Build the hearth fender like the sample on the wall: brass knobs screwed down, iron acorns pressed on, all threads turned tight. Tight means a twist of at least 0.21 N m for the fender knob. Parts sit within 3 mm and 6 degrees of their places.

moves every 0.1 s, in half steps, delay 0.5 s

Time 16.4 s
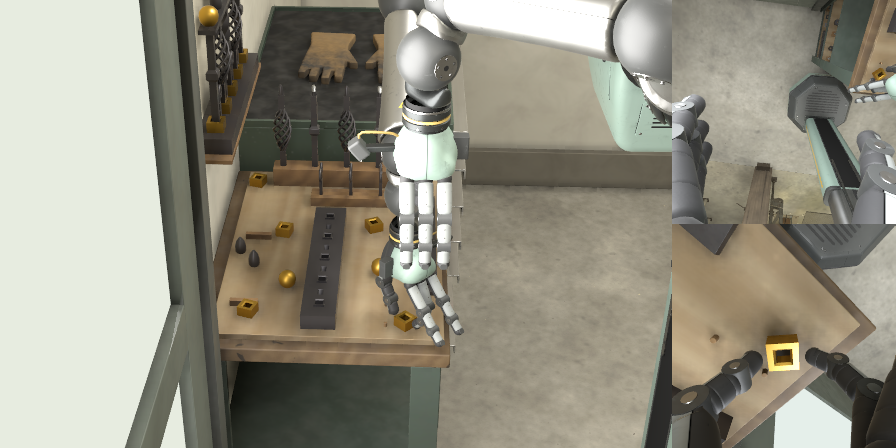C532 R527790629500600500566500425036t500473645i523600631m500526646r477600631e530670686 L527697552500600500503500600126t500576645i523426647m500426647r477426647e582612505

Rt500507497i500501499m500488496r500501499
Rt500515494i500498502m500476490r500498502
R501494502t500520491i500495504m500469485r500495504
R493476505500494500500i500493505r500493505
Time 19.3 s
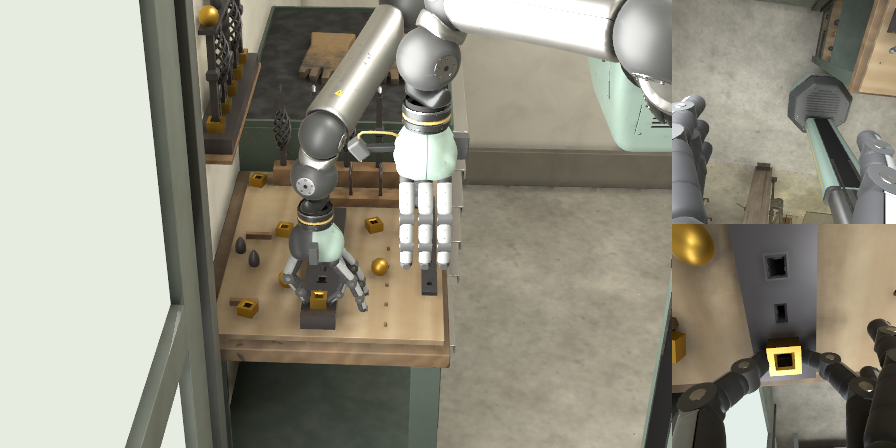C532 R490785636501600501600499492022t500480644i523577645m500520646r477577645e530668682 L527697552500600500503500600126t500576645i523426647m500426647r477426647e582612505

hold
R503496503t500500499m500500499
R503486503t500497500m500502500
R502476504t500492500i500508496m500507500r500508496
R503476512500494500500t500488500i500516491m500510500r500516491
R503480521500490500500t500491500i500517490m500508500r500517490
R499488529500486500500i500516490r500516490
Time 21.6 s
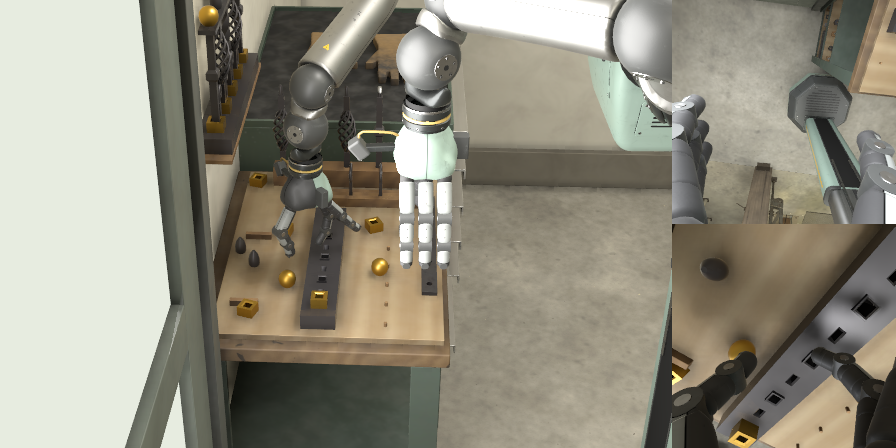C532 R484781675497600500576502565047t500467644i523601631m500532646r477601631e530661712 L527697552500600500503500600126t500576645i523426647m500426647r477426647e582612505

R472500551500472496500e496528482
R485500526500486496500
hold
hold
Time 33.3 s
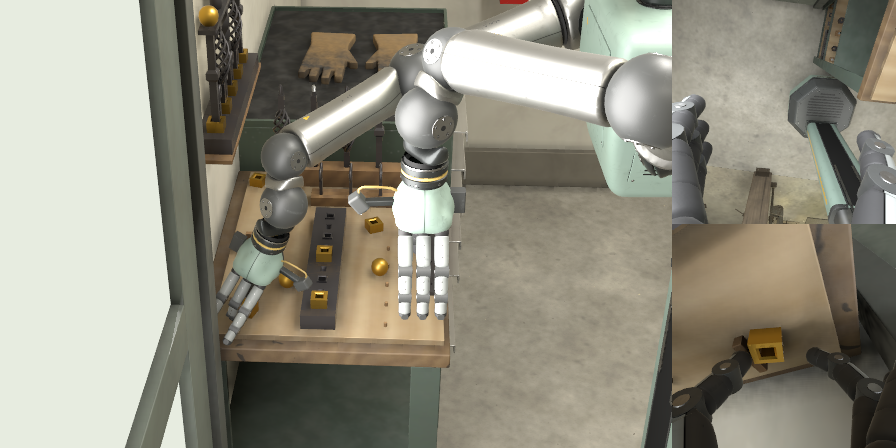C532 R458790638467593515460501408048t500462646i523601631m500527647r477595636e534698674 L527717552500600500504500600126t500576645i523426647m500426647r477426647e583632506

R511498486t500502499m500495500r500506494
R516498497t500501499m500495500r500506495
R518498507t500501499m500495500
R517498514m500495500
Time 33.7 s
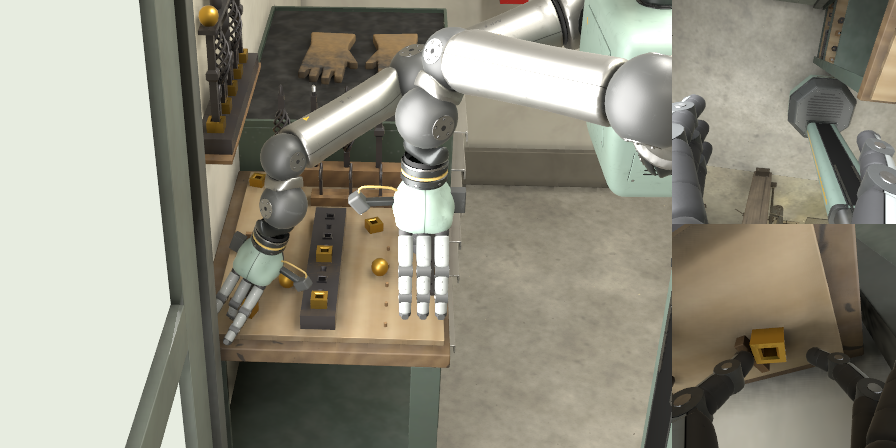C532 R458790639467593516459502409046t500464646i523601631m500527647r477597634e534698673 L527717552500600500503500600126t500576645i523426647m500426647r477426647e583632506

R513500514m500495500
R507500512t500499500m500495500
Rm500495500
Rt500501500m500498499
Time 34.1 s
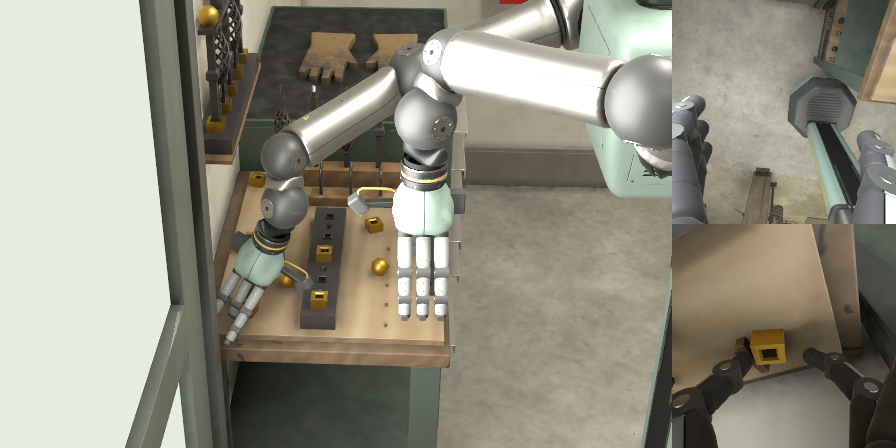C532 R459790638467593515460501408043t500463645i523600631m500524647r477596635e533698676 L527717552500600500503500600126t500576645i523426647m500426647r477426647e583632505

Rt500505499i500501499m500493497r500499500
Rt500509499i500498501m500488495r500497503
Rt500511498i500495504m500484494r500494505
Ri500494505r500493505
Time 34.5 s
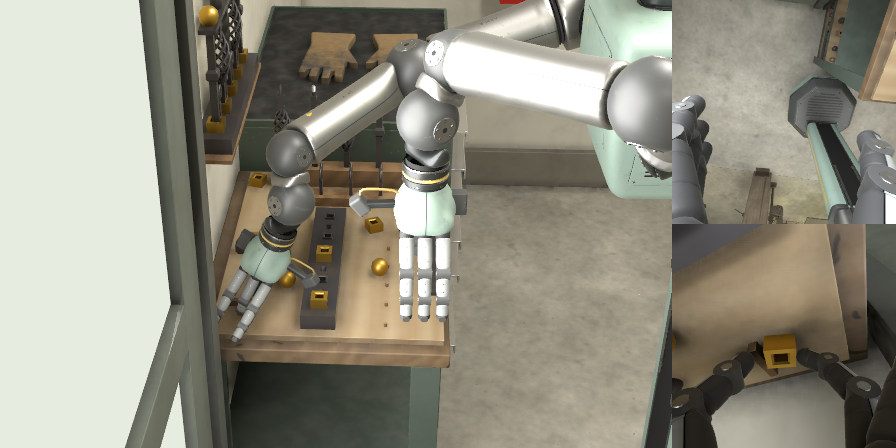C532 R461790640467593514461500408037t500464645i523600631m500519647r477602630e532699682 L527717551500600500503500600126t500576645i523426647m500426647r477426647e583631505

Rt500508499i500495503m500487496r500493505
Rt500509499i500497502r500493505
Ri500497502r500493504
Ri500494503r500493504
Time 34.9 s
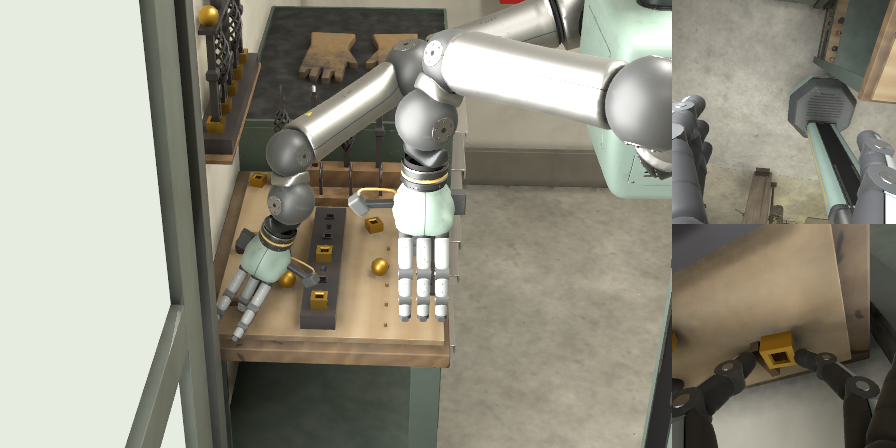C532 R461790640467593514461500408031t500467644i523599633m500516646r477599632e532699682 L527717551500600500503500600126t500576645i523426647m500426647r477426647e583631506

R502500505t500508498i500495503m500487495r500495503
R507500506i500496502r500494503
R516500506i500495502
R524502505
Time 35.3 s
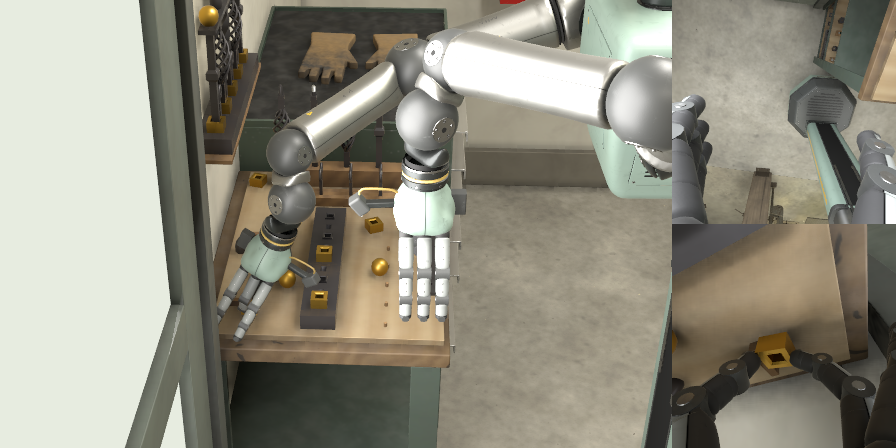C532 R461790640467593514461500408025t500470644i523591639m500513645r477590639e532699682 L527717552500600500503500600126t500576645i523426647m500426647r477426647e583631506

R528504505i500495502r500496502
R527504506i500496502m500486495
R521504504
hold
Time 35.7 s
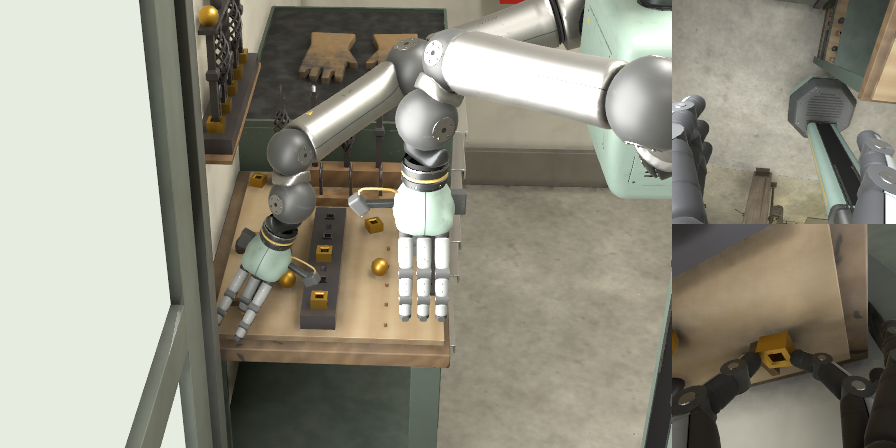C532 R462790640467593514461500408024t500471644i523585642m500513645r477584643e532699683 L527717552500600500503500600126t500576645i523426647m500426647r477426647e583631506

hold
R505502507
hold
hold
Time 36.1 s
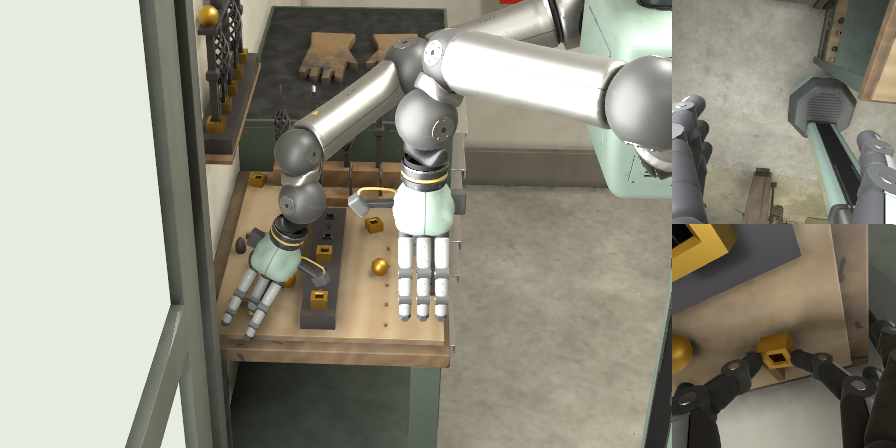C532 R466790640466593514461499408023t500472644i523579644m500513645r477579645e532700687 L527717552500600500503500600126t500576645i523426647m500426647r477426647e583631506

Rt500503499m500491496
Rt500501500m500498500
Rt500499500m500501500
hold
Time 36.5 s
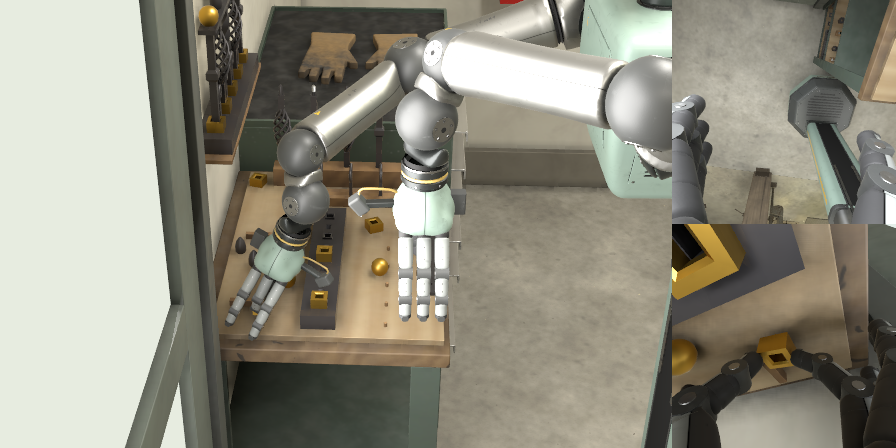C532 R467790640467593514461499408023t500472644i523578645m500513646r477578645e532700687 L527717552500600500503500600126t500576645i523426647m500426647r477426647e583631506

Rt500498500m500499499
Rt500498500m500499499
Rt500495500m500501499
Rt500495501i500511494m500507500r500511494
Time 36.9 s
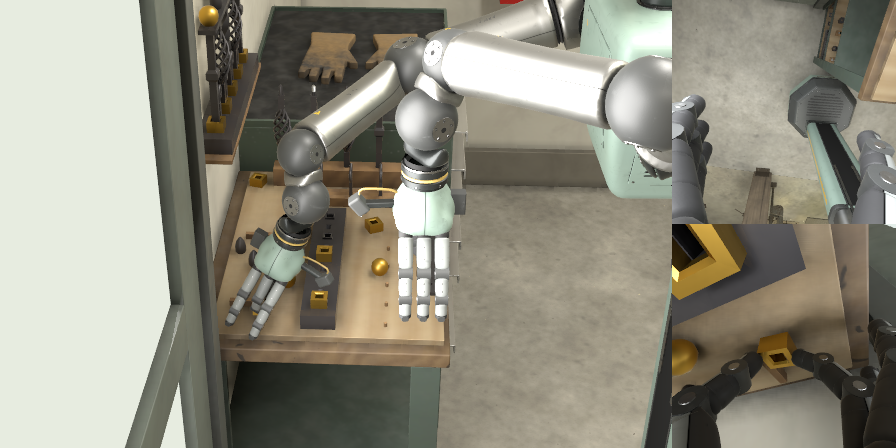C532 R467790640467593514461499408026t500472644i523578645m500516646r477578645e532700687 L527717552500600500503500600126t500576645i523426647m500426647r477426647e583631506

Ri500514492m500512500r500514492
Rt500499500i500516490r500514492
R503498501i500513492m500505500r500513491
Rt500502500i500509493r500511491
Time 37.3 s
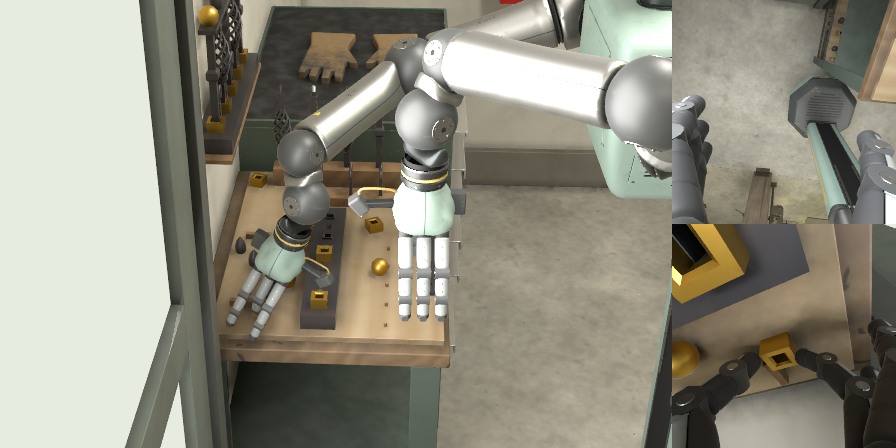C532 R467791640467593514461500408030t500470644i523578645m500517646r477578645e532700687 L527717552500600500503500600126t500576645i523426647m500426647r477426647e583631506

R503498501500498500500i500507494r500508493
R505500502500490500500t500503500i500505496r500505496
R506500504500482500500
R507502506500476500500r500501499
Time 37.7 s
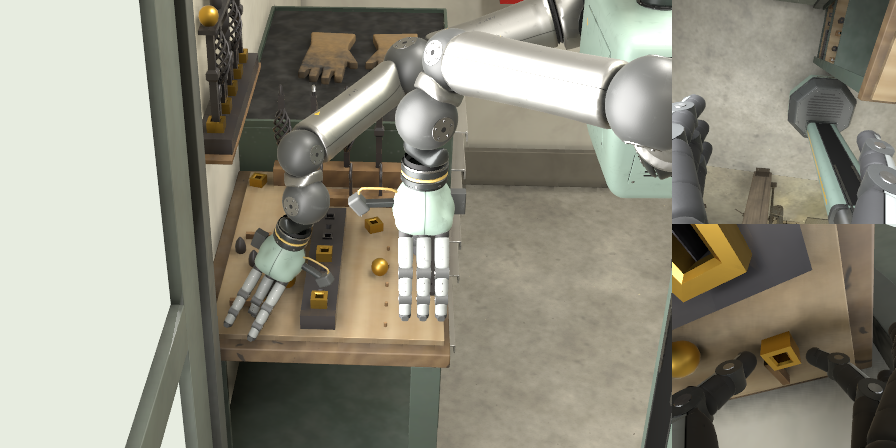C532 R467791641467593514460500408044t500467644i523595635m500528646r477594636e532700687 L527717552500600500503500600126t500576645i523426647m500426647r477426647e583631506

R507504506500476500500
R506504504500482500500
R503504503500488500500
hold
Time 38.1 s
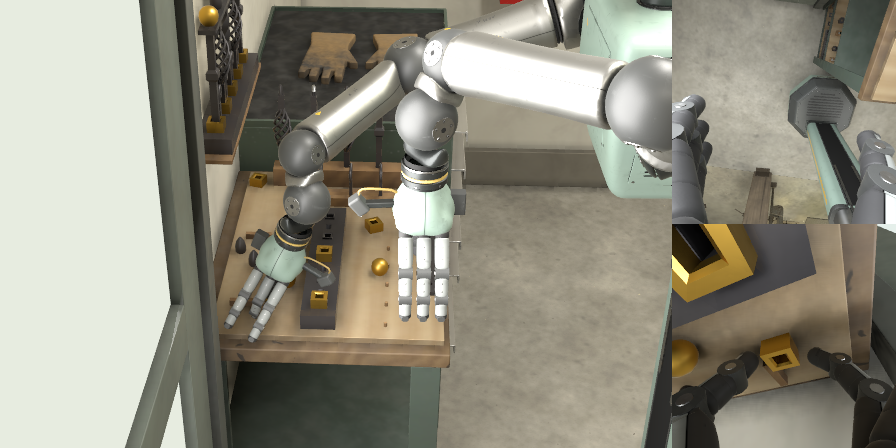C532 R467791640466593512465500406042t500469644i523602629m500528646r477602629e532700688 L527717551500600500503500600126t500576645i523426647m500426647r477426647e583631506

hold
hold
hold
hold
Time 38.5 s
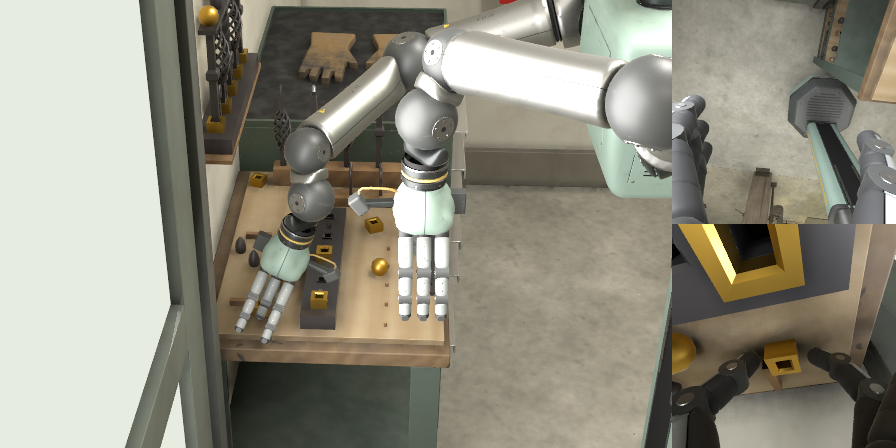C532 R468792641465593507480500402041t500469644i523603629m500528646r477602629e532700694 L527717552500600500503500600126t500576645i523426647m500426647r477426647e583631506

R500498504
R498498505498498501500t500504500m500496500
R497498503
R500498504t500504500m500496500
Rt500504500m500496500
Rt500504500m500496500
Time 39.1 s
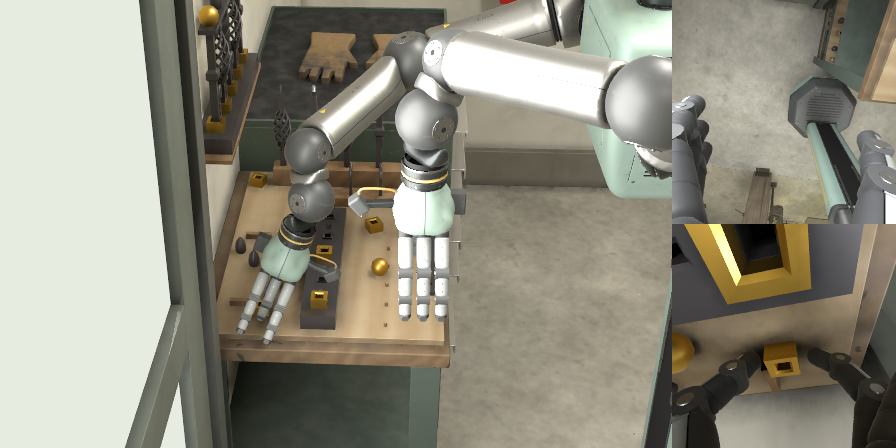C532 R468792641465593507481500402041t500469644i523603629m500528646r477602629e532700694 L527717552500600500503500600126t500576645i523426647m500426647r477426647e583631506

Rt500504500m500496500
Rt500504500m500496500
R501498502t500504500m500496500
Rt500499500m500500501
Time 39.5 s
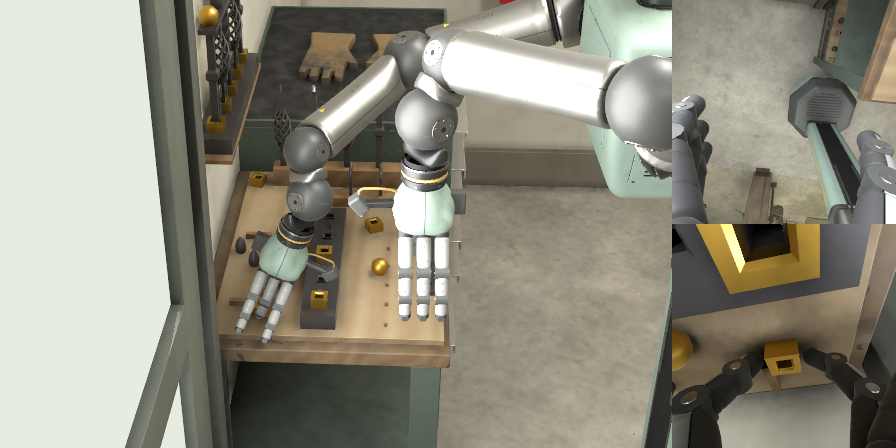C532 R467792642465593506482499402033t500473644i523603629m500524646r477602629e532700695 L527717552500600500503500600126t500576645i523426647m500426647r477426647e583631506

Rt500506498i500499501m500489496r500498502
R503494503500498500500t500514495i500496504m500477490r500496504
R508472503502492499500t500520492i500493506m500469485r500494505e494480507
R514448507501484497500i500493506m500471486r500494505e491468519
R528444514501462493500t500520492i500493505m500470486r500494505e494464546
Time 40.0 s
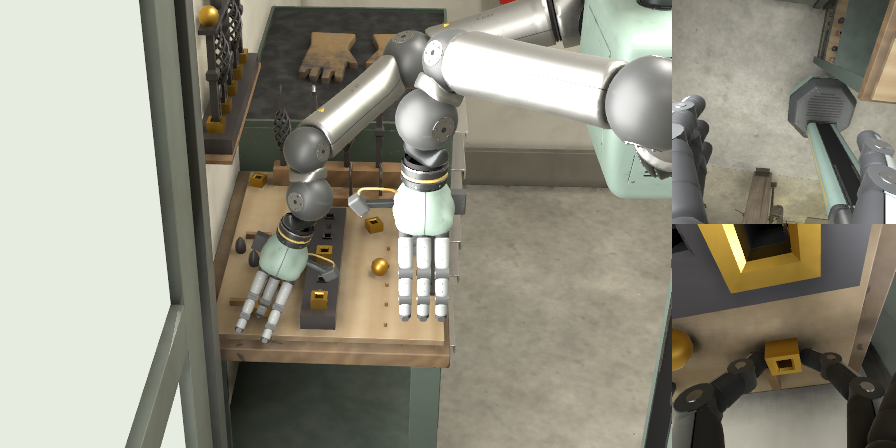C532 R467792641465593506482499402026t500477645i523603629m500521647r477602629e532700695 L527717552500600500503500600126t500576645i523426647m500426647r477426647e583631506

R540452522501440488500i500493505r500494505
R544462526501430487500i500495504r500493505
R543470529500426489500i500493504
R541480528499426492500i500496503
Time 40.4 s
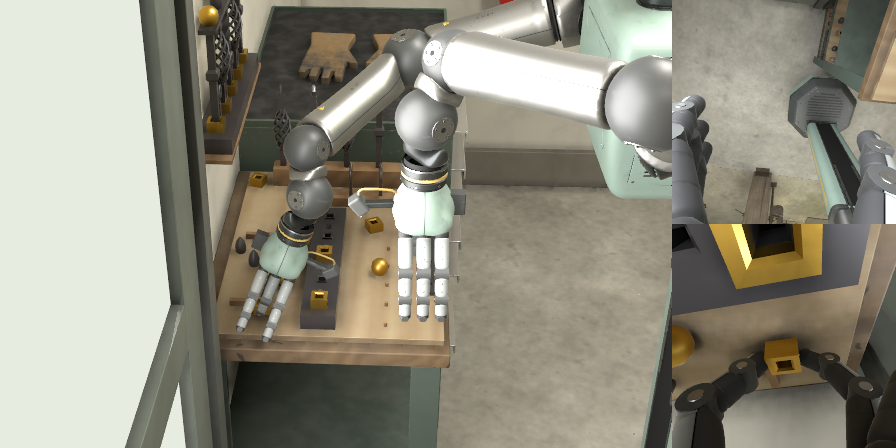C532 R467789641465594505486500401022t500479644i523598633m500519646r477598633e531697698 L527718552500600500503500600126t500576645i523426647m500426647r477426647e583632506

R542488527496426495500i500499500r500497502
R541494530496426500500r500496502
R540498531493428505500e518488556
R541502530492428508500e522488556
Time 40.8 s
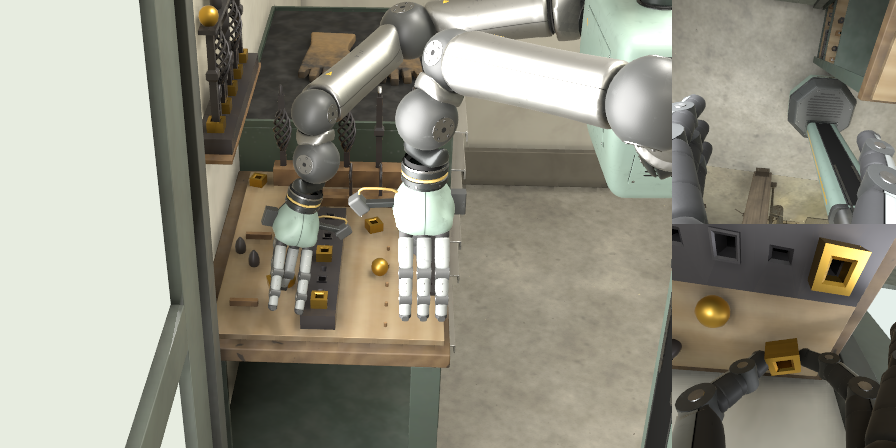C532 R475779645474596492530500405022t500479644i523591639m500519646r477591639e532690714 L527717552500600500503500600126t500576645i523426647m500426647r477426647e583631506

R541504530491428508500r500496502
R533508525491440508500
R523514518494458507500
R513510510497476503500r500497501
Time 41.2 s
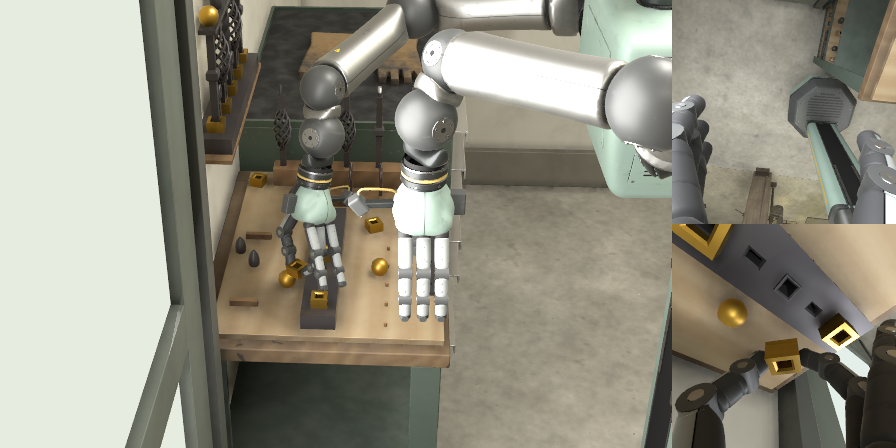C532 R483777650483596479571497429022t500479644i523585643m500519646r477587641e535688724 L527717552500600500503500600126t500576645i523426647m500426647r477426647e583632506

R505504502498492501500
Rr500497501
R503498501 L503498501
hold
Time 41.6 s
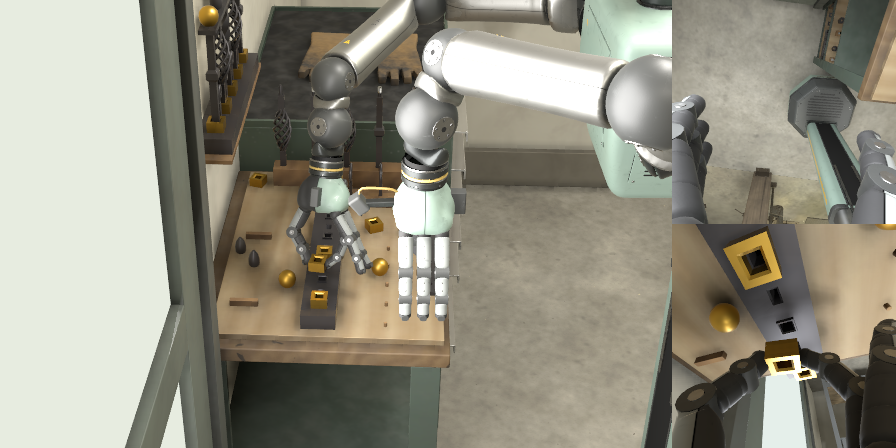C532 R491779656492594466597500476022t500479644i523584643m500519646r477582643e541687736 L527717552500600500503500600126t500576645i523426647m500426647r477426647e583632506

R500512500497500499500
R498524496496498500500
R499526498
R500518500
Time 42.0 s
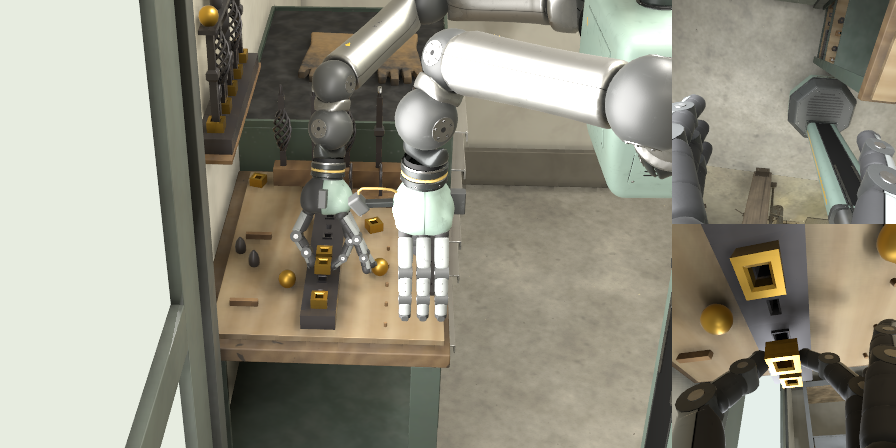C532 R492780656494593464599500483022t500479644i523584643m500519646r477579644e541687737 L527717552500600500503500600126t500576645i523426647m500426647r477426647e583632506

hold
R503500501
hold
hold
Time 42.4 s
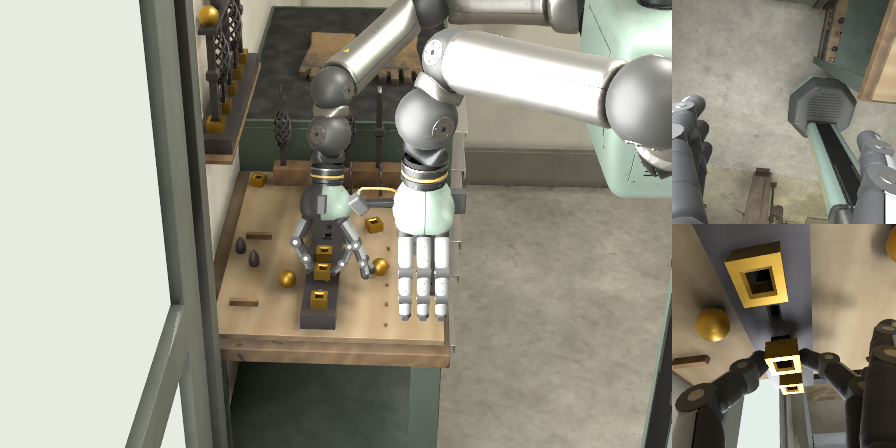C532 R492784656494593463599499484022t500479644i523584643m500519646r477578645e541690736 L527717552500600500503500600126t500576645i523426647m500426647r477426647e583632506

Rt500515495i500504498m500477491
R503498501t500505499i500501499m500492498
Rt500499500i500499500m500500501
Rm500501500
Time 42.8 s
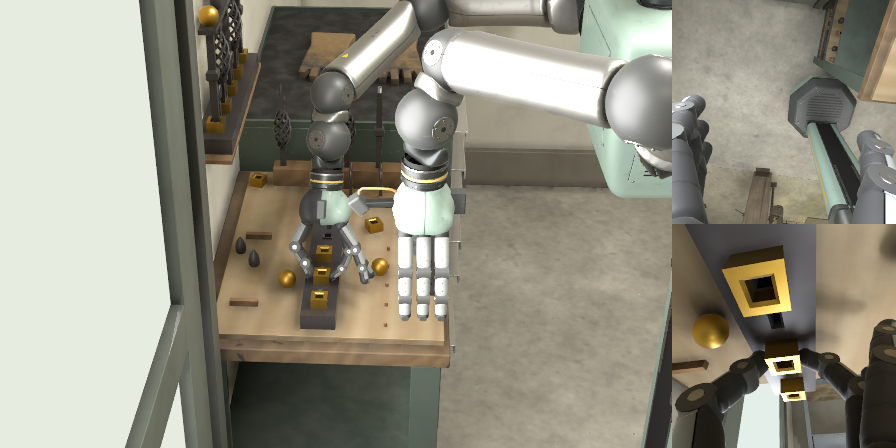C532 R492785656494593463599500484022t500479644i523584643m500519646r477578645e541690736 L527717552500600500503500600126t500576645i523426647m500426647r477426647e583632506

Rt500500499i500500501
R503496501t500500499i500502499m500500499
R503486501t500497500i500504498m500503500r500504498
R503476503t500492501i500508495m500508500r500511494
R504476509502498499500t500489501i500512492m500511500r500516491
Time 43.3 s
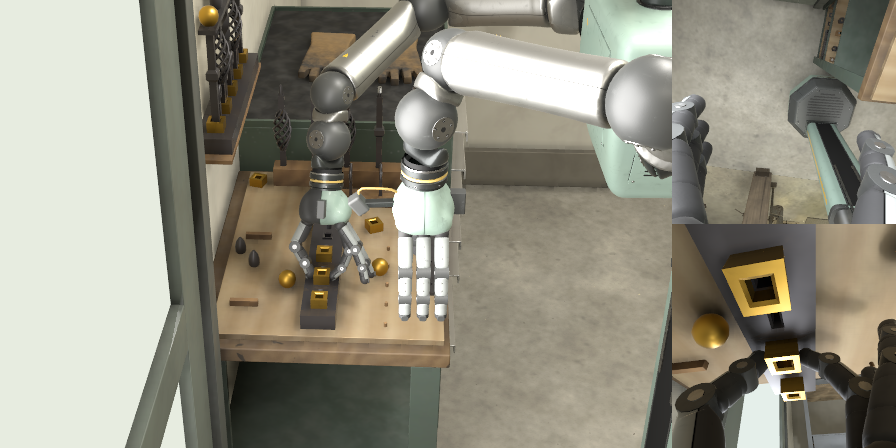C532 R492785656494593463599500484024t500478645i523584643m500520647r477578645e541690736 L527717552500600500503500600126t500576645i523426647m500426647r477426647e583632506

R508480518504496500500t500492500i500512491m500508500r500516490
R511486526505494502500t500495500r500513491
R515492529506492504500i500507494r500508494
R517494530506490504500r500505496
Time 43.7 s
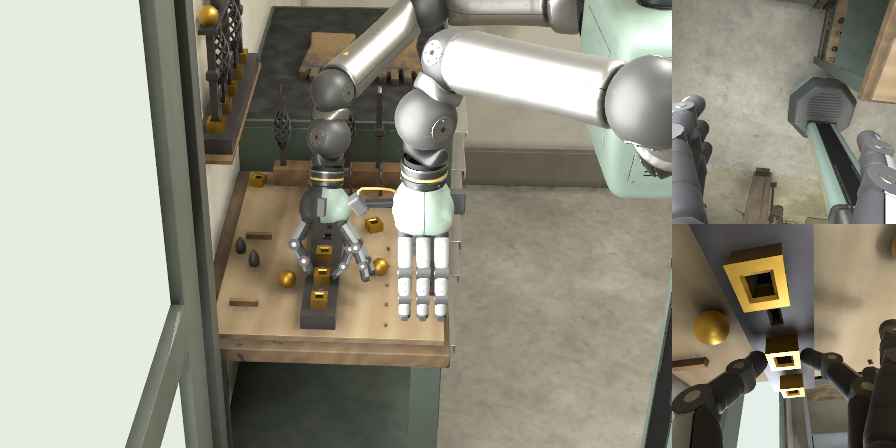C532 R492783656494593463599500484032t500474644i523588641m500524646r477582643e541689737 L527717552500600500503500600126t500576645i523426647m500426647r477426647e583632506

R515494530505492502500
R515494530507492501500
R516496532508492503500i500501499r500501499
R522496541510488502500
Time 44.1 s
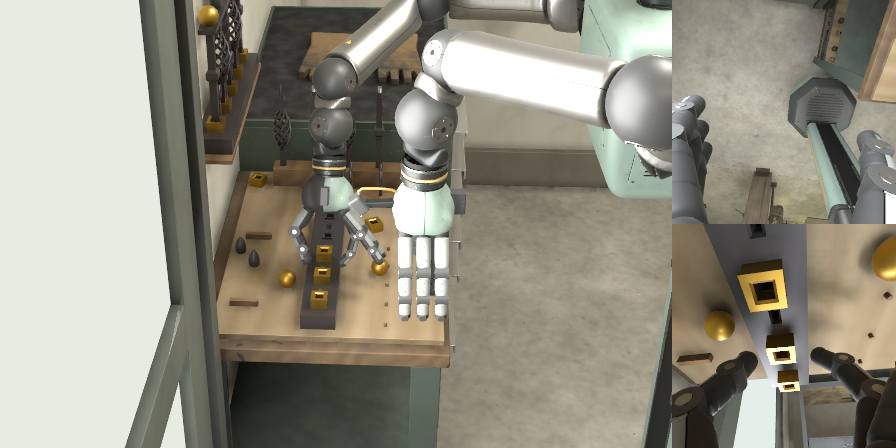C532 R494780661495594466599501488047t500467645i523599632m500532646r477600631e542686739 L527717552500600500503500600126t500576645i523426647m500426647r477426647e583632506

R528498553512486501500e514480522
R535500570515480504500e519476529
R541504585519476503500
R545508592520474502500r500502498
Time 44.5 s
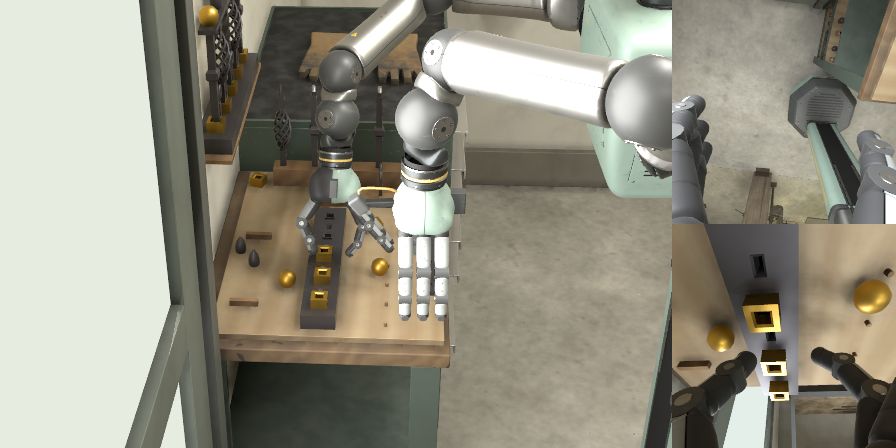C532 R496779666495595470600503494047t500467645i523602630m500532646r477602630e544685742 L527717552500600500503500600126t500576645i523426647m500426647r477426647e583632506

R545512592520474502500
R546512589520474500500
R544512586519476498500
R536510572517480499500
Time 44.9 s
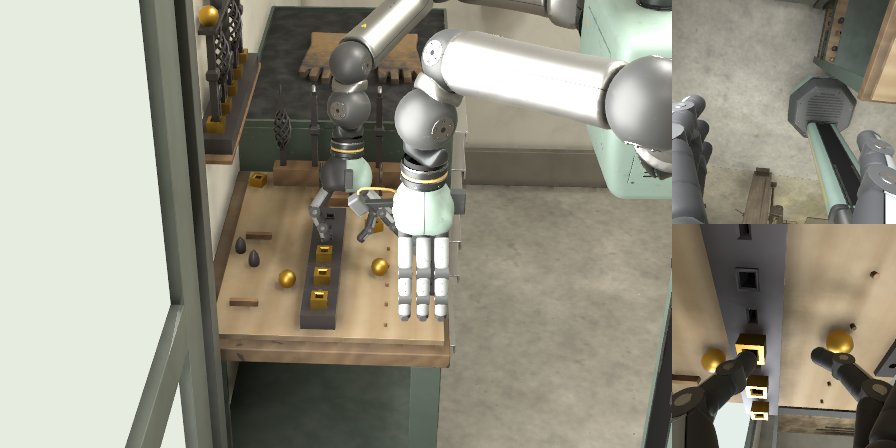C532 R503779679496598479600506507047t500467645i523603629m500532646r477601631e547681748 L527717552500600500503500600126t500576645i523426647m500426647r477426647e583632506

R525508552513486499500
R514504527
R506500508502498499500
hold
